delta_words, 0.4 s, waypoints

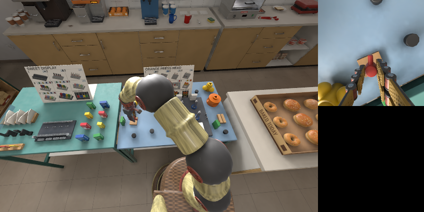R -197 858 434, -1 100 1, -41 1 -91, 26. Base. Camera 932, 0 85 53, 100 0 0

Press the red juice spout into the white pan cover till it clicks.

R right 149 up 46 near 35 cw 20 close 10 B500500500
